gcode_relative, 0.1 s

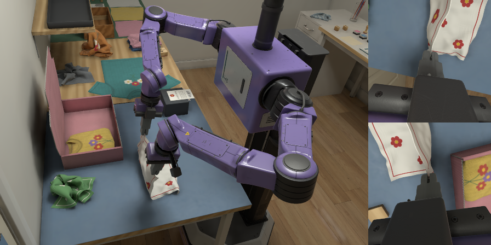R 455 -13 128, 19 13 -97, 98 -5 19, 2. L 463 180 128, 18 -22 -96, -98 4 -19, 2. Base. Camera 632 825 896, -28 -71 -64, -95 31 7

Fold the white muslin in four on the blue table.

T1 G91 G1 X-8.8 Y-0.2 Z-5.2 A0.1 B-0.9 C-0.2 S5.4
T2 G91 G1 X-8.9 Y0.1 Z-5.5 A-0.2 B-1.1 C0.1 S0.0
